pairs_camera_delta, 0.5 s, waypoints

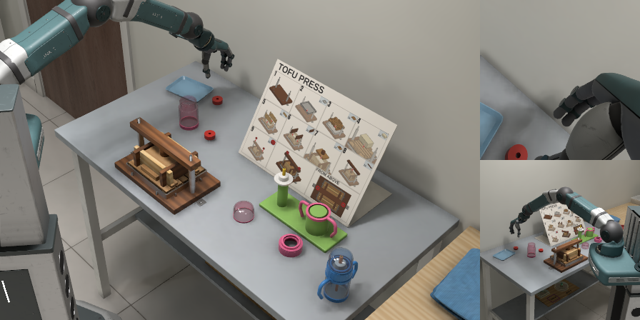R -75 -282 2202, -1 76 65, 71 -45 54, 52, tips 15 13 124, 21 80 125, 4 80 125. Base. Camera 2137, 1 -76 -65

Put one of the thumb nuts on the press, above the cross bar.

position x=+1 y=+68 z=+55 rotation rx=-0.1 ry=+0.1 rz=+0.0 grip=+1 thumb thumb_x=+0 thumb_y=+0 thumb_z=+0 index index_x=+0 index_y=+0 index_z=+0 middle middle_x=+0 middle_y=+0 middle_z=+0 | base forward=+0 left=+0 turn_left=+0.0
